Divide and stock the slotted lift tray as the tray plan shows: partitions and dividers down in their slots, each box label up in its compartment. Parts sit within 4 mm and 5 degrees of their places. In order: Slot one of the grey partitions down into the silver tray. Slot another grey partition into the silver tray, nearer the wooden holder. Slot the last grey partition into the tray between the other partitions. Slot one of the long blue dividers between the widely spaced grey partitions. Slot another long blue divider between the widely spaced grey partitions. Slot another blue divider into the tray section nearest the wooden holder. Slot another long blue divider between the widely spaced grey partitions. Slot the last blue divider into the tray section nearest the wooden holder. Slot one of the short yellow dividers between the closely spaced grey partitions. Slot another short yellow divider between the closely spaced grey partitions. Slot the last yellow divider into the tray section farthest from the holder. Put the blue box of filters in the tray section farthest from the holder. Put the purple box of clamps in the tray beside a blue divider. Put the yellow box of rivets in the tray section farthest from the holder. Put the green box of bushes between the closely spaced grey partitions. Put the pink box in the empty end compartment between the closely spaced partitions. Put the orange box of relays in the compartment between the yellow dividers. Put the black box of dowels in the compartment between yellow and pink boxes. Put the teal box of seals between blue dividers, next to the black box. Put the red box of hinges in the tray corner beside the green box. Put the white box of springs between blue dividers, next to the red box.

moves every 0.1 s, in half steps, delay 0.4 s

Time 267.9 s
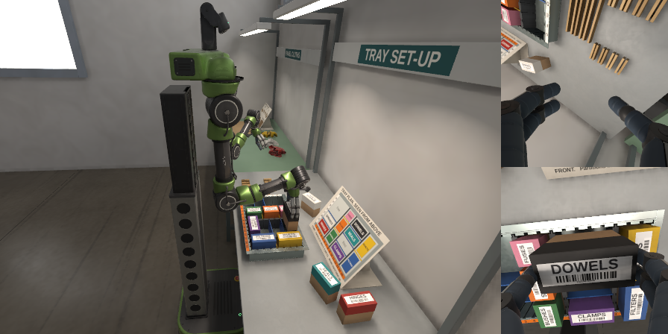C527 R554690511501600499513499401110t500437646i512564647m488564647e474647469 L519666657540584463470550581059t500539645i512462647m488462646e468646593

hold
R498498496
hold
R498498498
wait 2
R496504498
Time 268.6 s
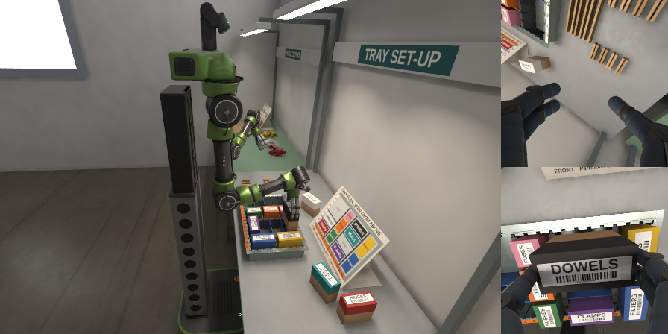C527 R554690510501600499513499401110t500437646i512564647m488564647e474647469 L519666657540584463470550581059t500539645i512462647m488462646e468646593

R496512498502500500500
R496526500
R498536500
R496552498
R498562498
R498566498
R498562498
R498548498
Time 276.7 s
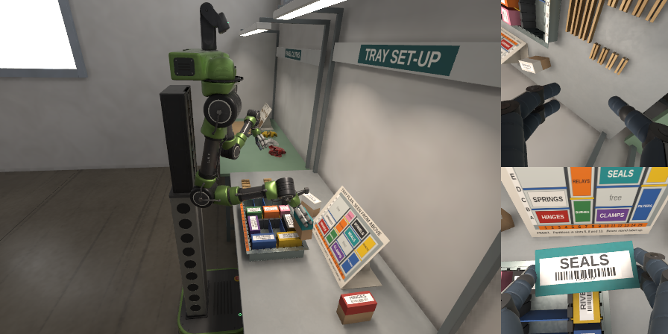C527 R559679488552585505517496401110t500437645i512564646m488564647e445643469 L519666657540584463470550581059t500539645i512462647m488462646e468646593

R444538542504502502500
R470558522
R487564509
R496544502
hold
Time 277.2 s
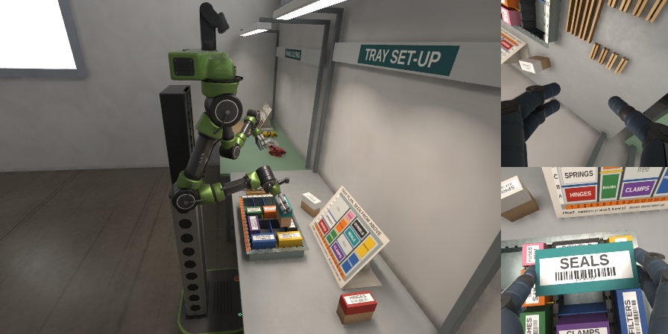C527 R539680506550586505513498401110t500437645i512564646m488564647e434637451 L519666657540584463470550581059t500539645i512462647m488462646e468646593

R498502498
hold
hold
R496506498
R496514500
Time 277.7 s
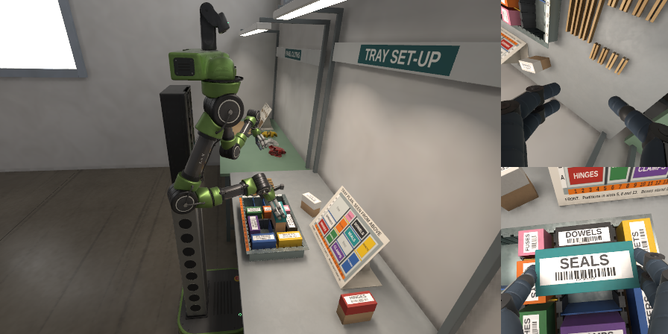C527 R537690509550587505512499401110t500437645i512564646m488564647e434636449 L519666657540584463470550581059t500539645i512462647m488462646e468646593

R496526500500500502500
R496536500
R498552498
R498562498
R498566498
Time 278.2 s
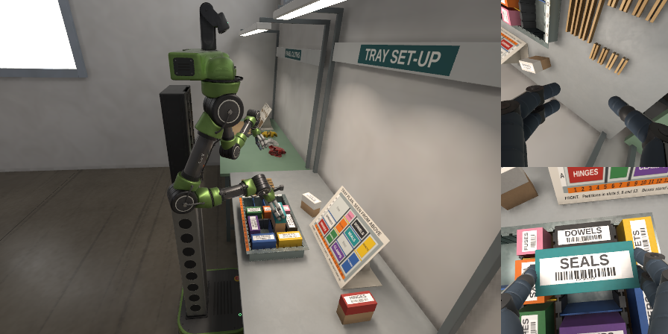C527 R537692508550587506512499401110t500437645i512564646m488564647e434636449 L519666657540584463470550581059t500539645i512462647m488462646e468646593

R498562498
R498548498
R498534498t500517502i500485502m500486502
Rt500506501i500495501m500495501
R498506500t500499500i500501500m500501500
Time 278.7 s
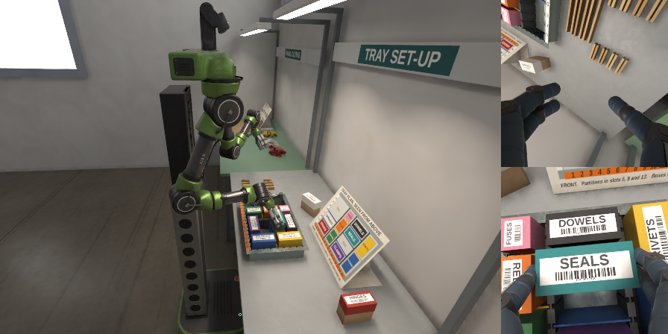C527 R537705508549587505512499401110t500437645i512564646m488564647e436638450 L519666657540584463470550581059t500539645i512462647m488462646e468646593

Rt500498500i500502500m500502500
Rt500497500i500502500m500503500
Rt500497500i500503500m500503500
Rt500494501i500505501m500505501
Ri500503501m500502501
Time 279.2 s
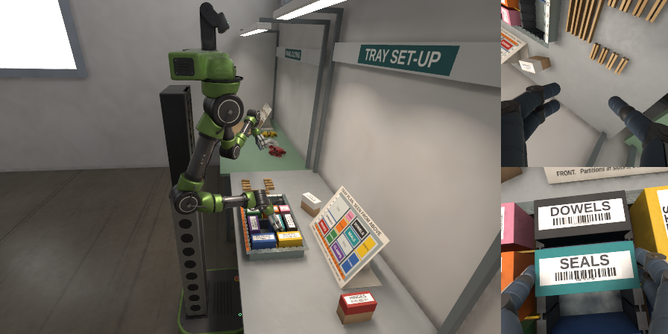C527 R536711508549587505512499401114t500435645i512566646m488566646e437638451 L519666657540584463470550581059t500539645i512462647m488462646e468646593

hold
Ri500499500m500498500
Rt500501500i500499500
hold
hold
hold
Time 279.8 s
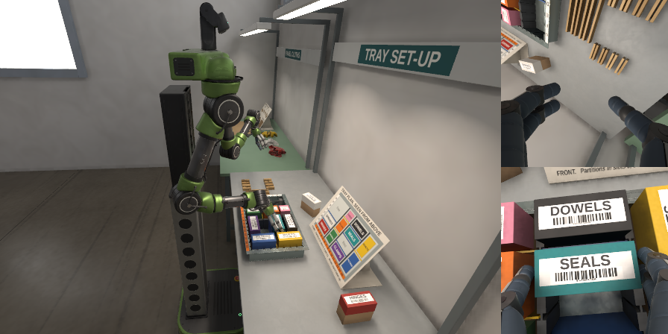C527 R537711509549587505512499401125t500429646i512571646m488570647e437638451 L519666657540584463470550581059t500539645i512462647m488462646e468646593

R498460498
R500424496t500497500i500502500m500503500
R515410483502508502500
R535426467504516504500
R563454445505528508500
R584480429507536511500
R595496417509540513500
R593502411509542513500
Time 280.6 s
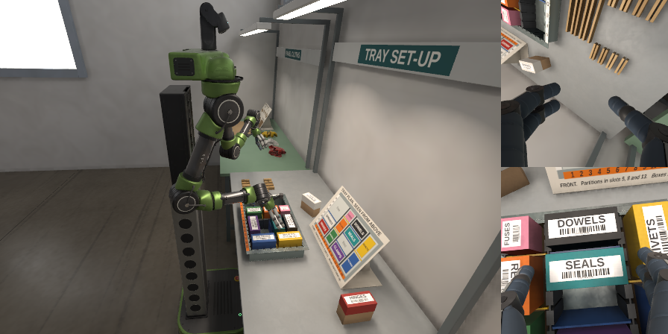C527 R538699507549587505510500400126t500426646i512573646m488573647e435637453 L519666657540584463470550581059t500539645i512462647m488462646e468646593

R590502409509542511500
R584502406509542511500
R580502404507542513500
R578502402507542513500
R574500400507542513500
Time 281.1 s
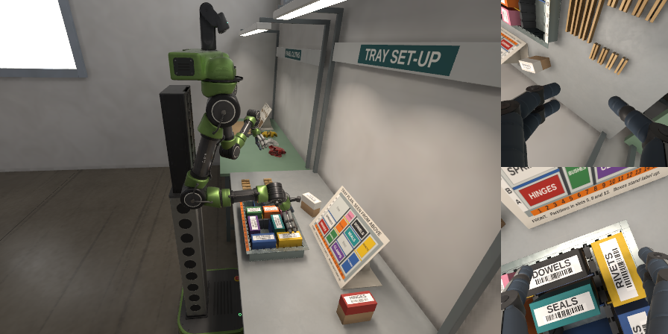C527 R557695490541591498481507402126t500426646i512573646m488573647e447643468 L519666657540584463470550581059t500539645i512462647m488462646e468646593

R571502397509542513500
R567502395509542511500
R563502393509542511500
R557500392509542511500
R555500390509542513500
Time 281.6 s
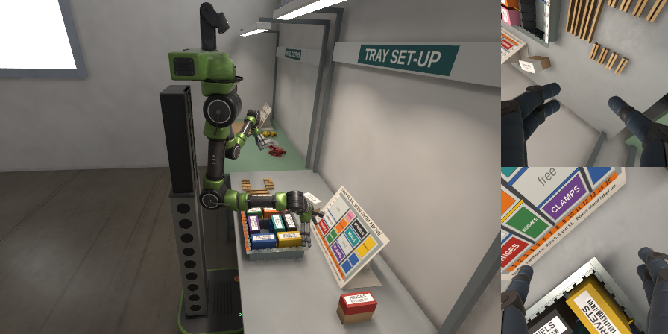C527 R576696468530595493449510415126t500426646i512573646m488573647e467647470 L519666657540584463470550581059t500539645i512462647m488462646e468646593

R551500388507542513500
R548500383507542513500
R544500381509542513500
R540500379509542513500
R536500379509542511500
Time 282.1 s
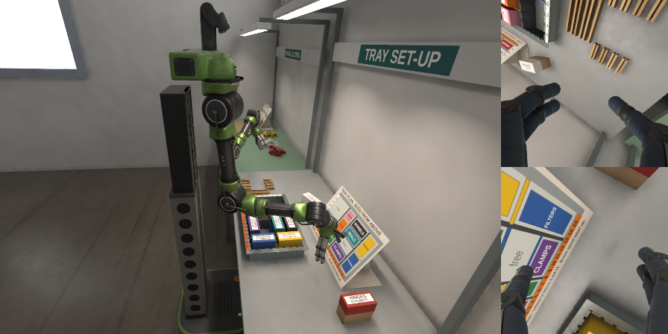C527 R590697443518598493423510437126t500426646i512573646m488573647e487646464 L519666657540584463470550581059t500539645i512462647m488462646e468646593

R532502378507540511500
R529510392507536511500
R521518409505530508500
R513514445502518504500
R504506476500508502500
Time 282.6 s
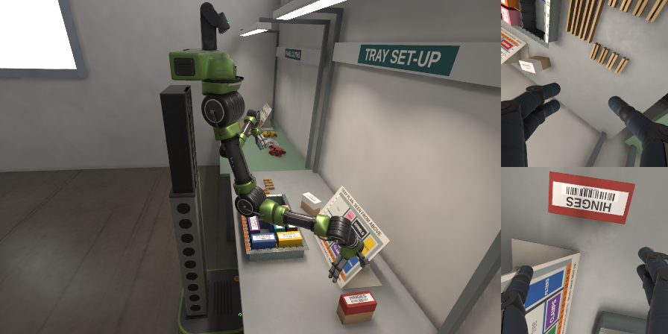C527 R600698416506600497406504467126t500426646i512573646m488573647e506640451 L519666657540584463470550581059t500539645i512462647m488462646e468646593

hold
hold
hold
hold
hold
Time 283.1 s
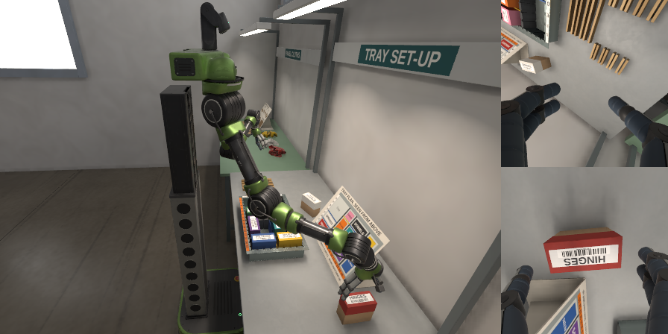C527 R604701401500600501401500483126t500426646i512573646m488573647e514635444 L519666656540584463470550581059t500539645i512462647m488462646e468646593

hold
hold
hold
R500518502
R500540502
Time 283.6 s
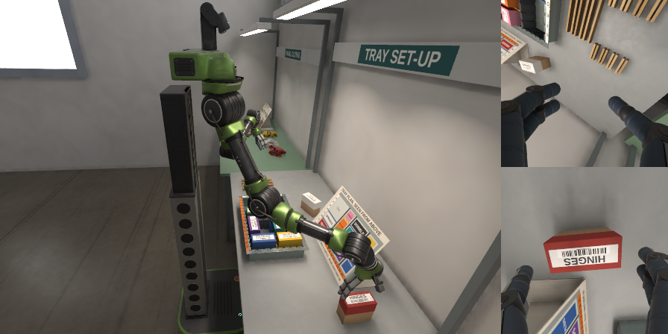C527 R604701401500600500401500483126t500426646i512573646m488573647e514635444 L519666656540584463470550581059t500539645i512462647m488462646e468646593

R500552502
R500548500t500504500i500495500m500496500
R498536500m500495500
R498522500t500504500i500495500m500496500
R498510500t500504500i500495500m500496500
Rt500504500i500495500m500496500
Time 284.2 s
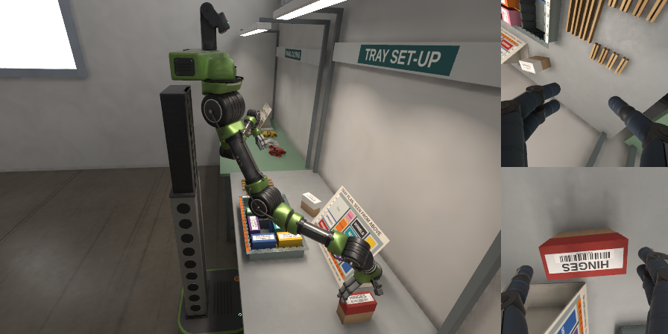C527 R604708401500600500401500483126t500426646i512573646m488573647e515634443 L519666657540584463470550581059t500539645i512462647m488462646e468646593

Rt500504499i500500501m500496499
Rt500502501i500497501m500499501
Rt500510503i500490502m500493502
Rt500518504i500484503m500485504
Rt500521503i500482502m500482503
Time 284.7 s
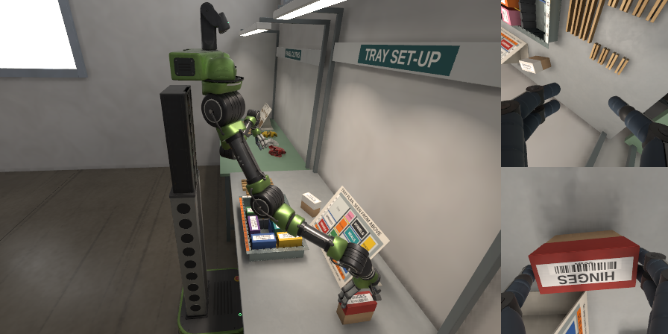C527 R604712401500600500401500483116t500433646i512566646m488566647e516633442 L519666656540584463470550581059t500539645i512462647m488462646e468646593

Ri500482502
Ri500482502
hold
Rm500483502
R496498502
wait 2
R496496500
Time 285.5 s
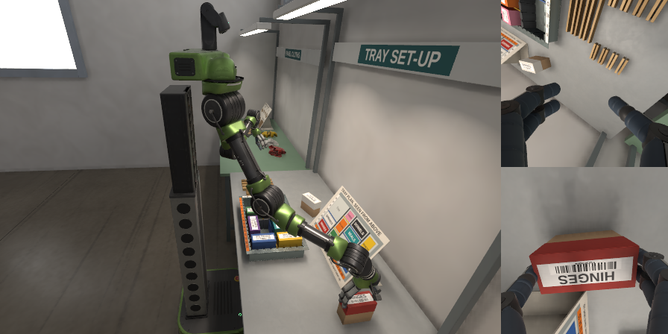C527 R604712401500600500401500483111t500436647i512564647m488564647e516633442 L519666656540584463470550581059t500539645i512462647m488462646e468646593

hold
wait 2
R498456502
R496414506
R489386515
R475386530
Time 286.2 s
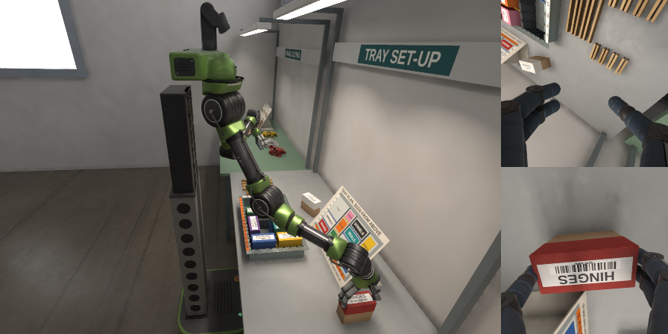C527 R604712401500600500401500483111t500436647i512564647m488564647e516634443 L519666656540584463470550581059t500539645i512462647m488462646e468646593

R462398553500490500500
R450414574500478500500
R438440591500470500500
R432462601500468502500
R427482608502468502500
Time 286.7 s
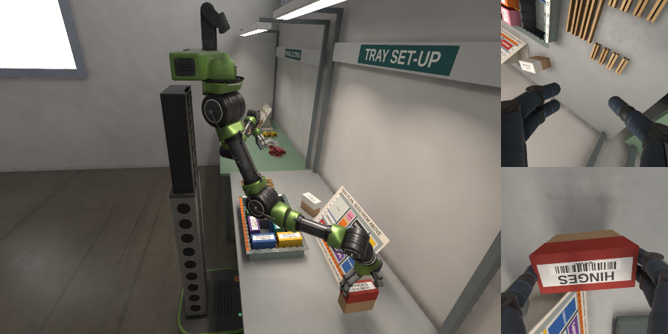C527 R602693404501600500401501483111t500436647i512564647m488564647e509638448 L519666656540584463470550581059t500539645i512462647m488462646e467646593

R425490610502468502500
R425494610502468502500
R425496610502468502500
R425496610502468500500
R425496610502468500500
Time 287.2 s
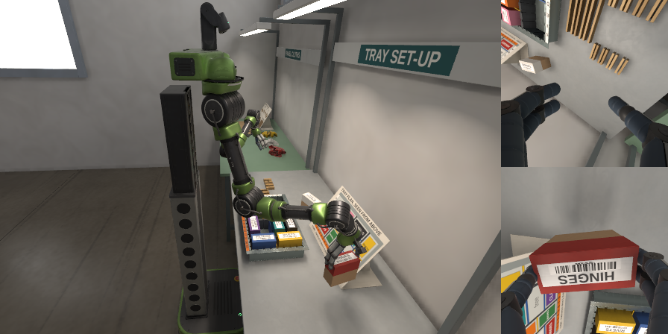C527 R587682426501600499408500461111t500436647i512564647m488564647e494645459 L519666656540584463470550581059t500539645i512462647m488462646e468646593

R425496610500470500500
R425496610500470502500
R425496610502470502500
R427496608502468500500
R425496608502468500500
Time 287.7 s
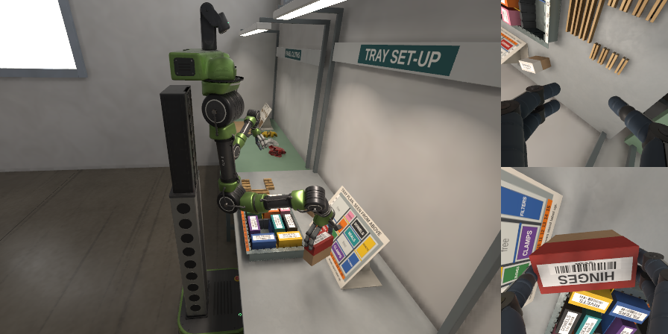C527 R571681451501600499420500439111t500436647i512564647m488564647e475647469 L519666657540584463470550581059t500539645i512462647m488462646e468646593

R425496608502468500500
R425496608502470502500
R425496608502470502500
R425496608502470500500
R425496610502470500500
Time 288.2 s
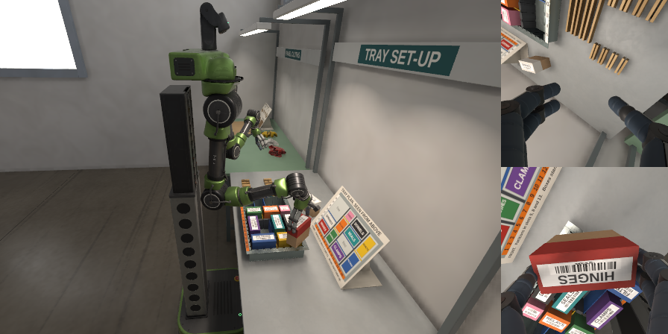C527 R554680476501600499437499422111t500436647i512564647m488564647e458646470 L519666657540584463470550581059t500539645i512462647m488462646e468646593

R425496608502468500500
R425496608502468500500
R425496608502468502500
R425496610502470502500
R427496610502470502500
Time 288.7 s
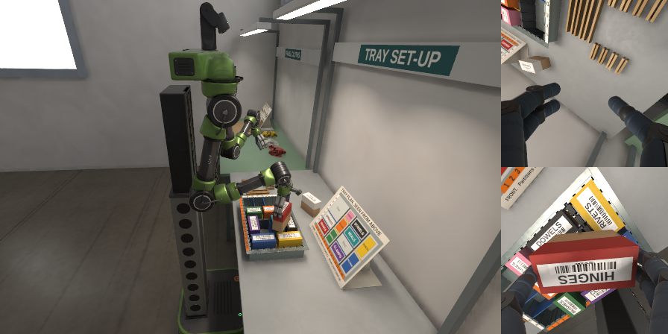C527 R537679502501600498457499410111t500436647i512564647m488564647e449644460 L519666657540584463470550581059t500539645i512462647m488462646e468646593

R425496610502470500500
R425496610502470500500
R425494610502468500500
R425496610502468502500
R427500608502470502500
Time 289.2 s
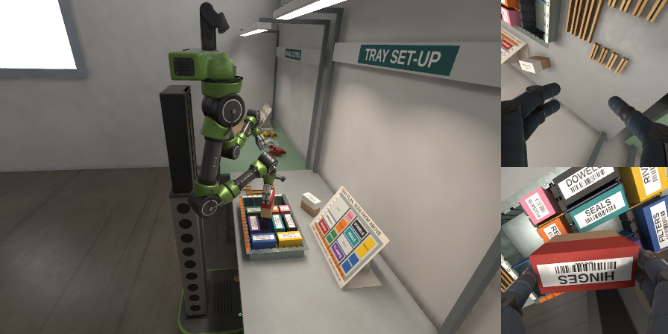C527 R521679527501600498481498402111t500436647i512564647m488564647e458645452 L519666657540584463470550581059t500539645i512462647m488462646e468646593

R434518595502474502500
R448538576502478502500
R464556547502486502500
R480562522
R492546505
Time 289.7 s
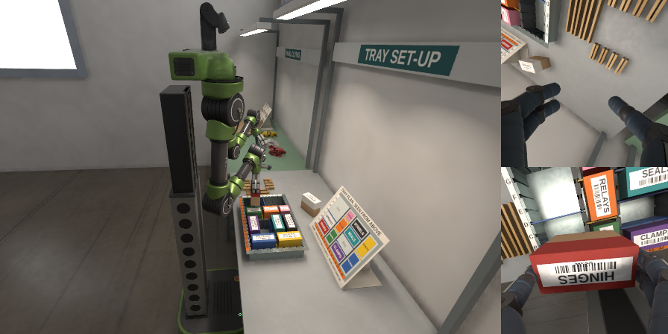C527 R504678552501600498505498400111t500436647i512564647m488564647e470647461 L519666657540584463470550581059t500539645i512462647m488462646e468646593

hold
hold
hold
R498498500
R498500500
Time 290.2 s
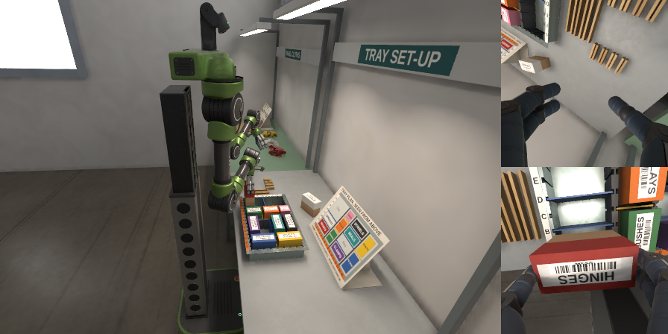C527 R498690560500600498513498401111t500436647i512564647m488564647e472647463 L519666657540584463470550581059t500539645i512462647m488462646e468646593

R498504498502498500500
R498512496
R498524494502500502500
R498536496
R498552498502500500500
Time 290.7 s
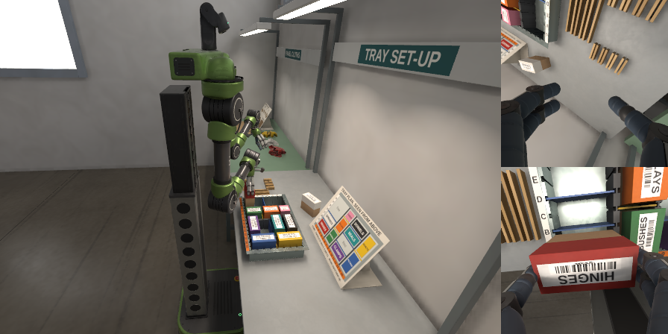C527 R499690560500600499513499401111t500436647i512564647m488564647e472647463 L519666657540584463470550581059t500539645i512462647m488462646e468646593

R498564498
R498568496
R498562496
R498548496
R498532498t500514502i500486502m500487502
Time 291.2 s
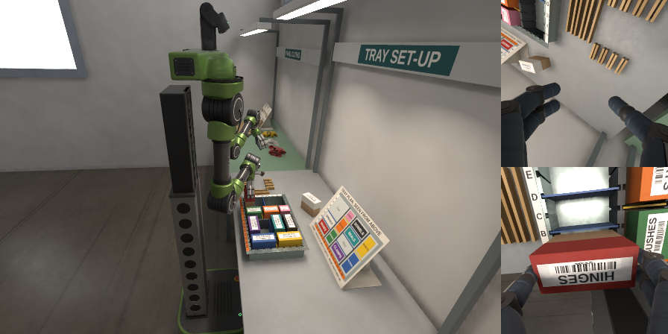C527 R499699560499600500513500401111t500436647i512564647m488564647e471647462 L519666657540584463470550581059t500539645i512462647m488462646e468646593

R498516498t500504501i500495501m500496501
Rt500499500i500501500m500501500
Rt500498500i500502500m500502500
Rt500498500i500503500m500503500
Rt500498501
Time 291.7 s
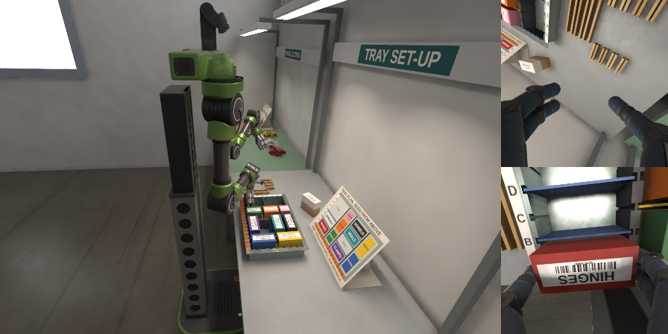C527 R499711560500600500513500401111t500436646i512564647m488564647e471647462 L519666657540584463470550581059t500539645i512462647m488462646e468646593

Ri500502500
hold
hold
hold
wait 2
R498500496
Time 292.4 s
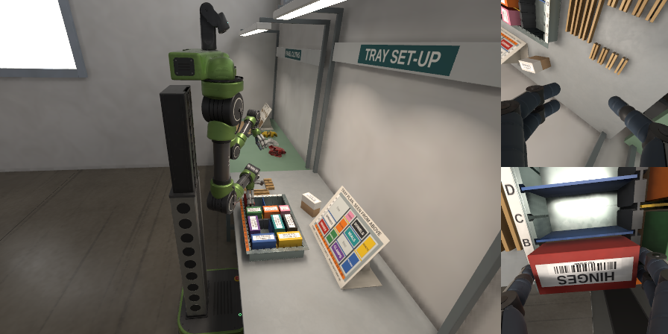C527 R499711560500600500513500401121t500431647i512569646m488569647e471647462 L519666657540584463470550581059t500539645i512462647m488462646e468646593

hold
Rt500501500
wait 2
R498460496t500502501
R504426496t500498501i500503501m500503501
R534424501500496498500t500496500i500503500m500504500
R570450504500492496500t500496499i500502500
R600474506500488494500t500497499i500501500
R614488509500488494500t500498499
R620496510500486494500
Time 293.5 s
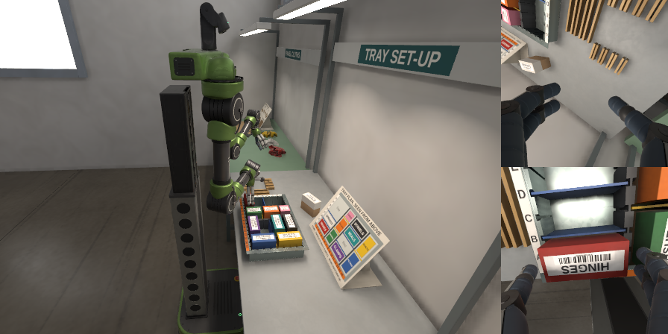C527 R501702560500600501514501401126t500429647i512572647m488572647e471647462 L519666657540584463470550581059t500539645i512462647m488462646e468646593

R620498508503486492500
R620498506503486492500
R618498506503488492500
R618496508503488492500m500501500
R618496508503486492500
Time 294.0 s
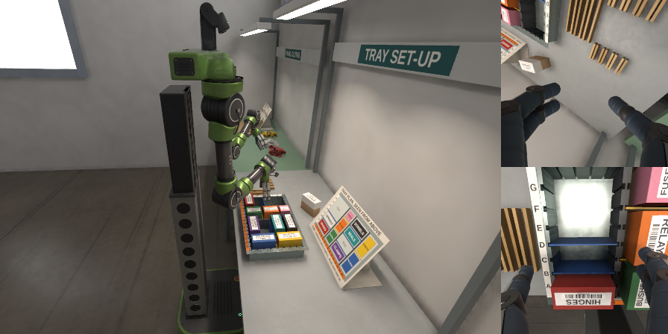C527 R526699562504600502524501403126t500426646i512573647m488572647e478647474 L519666657540584463470550581059t500539645i512462647m488462646e468646593

R620498508501486492500
R620498508501488492500
R618496508503488492500
R618496508503486492500
R618496508503486492500
